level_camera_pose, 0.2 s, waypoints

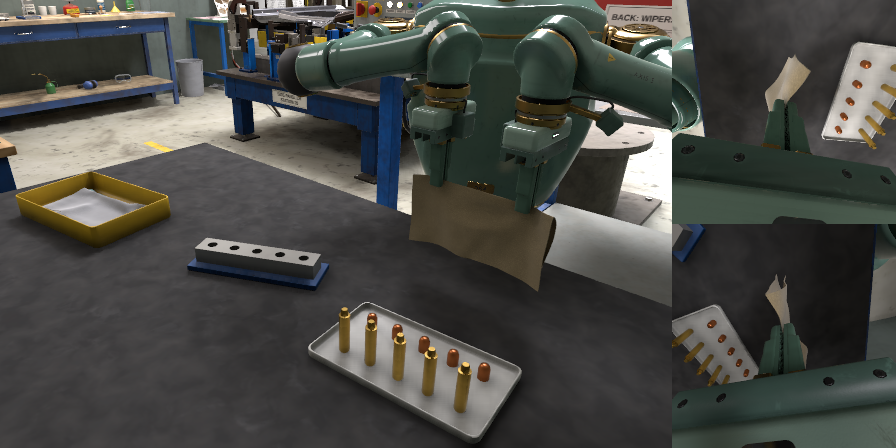R 168 297 786, 0 100 0, 70 0 71, 2. L 275 296 678, 0 100 0, -71 0 -71, 2. Base. Camera 486, 0 44 90, 100 0 0
R542574447500600500570500571002 L569574420500600500429500429002 B500500500

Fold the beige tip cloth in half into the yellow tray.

R542574447500600500570500571003 L569574420500600500429500429003 B497468489
